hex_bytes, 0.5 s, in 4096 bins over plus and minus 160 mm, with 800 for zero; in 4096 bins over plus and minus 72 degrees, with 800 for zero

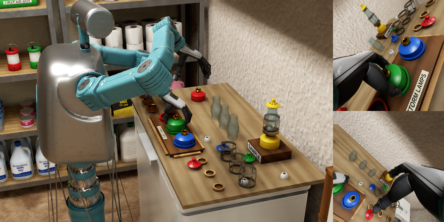R 81 611 1556, 0 100 0, 97 0 26, 96, tips 15 -12 123, 21 106 124, 4 106 125. L 26 880 1698, 0 100 1, -98 0 22, 69, tips 15 -1 125, 21 -85 125, 4 -86 125. Base. Camera 957, -1 44 90, 100 2 0

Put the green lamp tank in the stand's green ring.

8008008008008008000008008008008008008008008008007FD7FC8888008008006EB800800800800800800800800800800800800
